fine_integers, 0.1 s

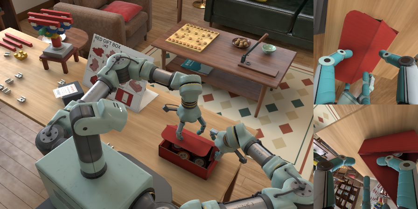R 559 -120 859, 38 39 -84, -73 69 -1, 57, tips 0 -36 138, 32 19 140, -31 21 140. L 487 -1 928, 5 -1 -100, 51 86 2, 72, tips 0 44 147, 38 -22 147, -38 -23 147. Base. Camera -229 -419 1806, 58 47 -67, 63 -78 0
55928,-12023,85947,-10291,23821,2882,5714,0,-3585,13802,3158,1918,13953,-3055,2071,13983,48681,-101,92825,8147,29863,107,7237,0,4402,14679,3834,-2226,14653,-3805,-2251,14675,0,0,0

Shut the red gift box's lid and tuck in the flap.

57044,-11931,87577,-12353,23336,2293,6362,0,-3793,13959,3496,2191,14130,-3344,2035,14053,48670,-135,92785,8141,29799,184,7218,0,4431,14694,3800,-2245,14663,-3802,-2237,14682,-6,-2,-1
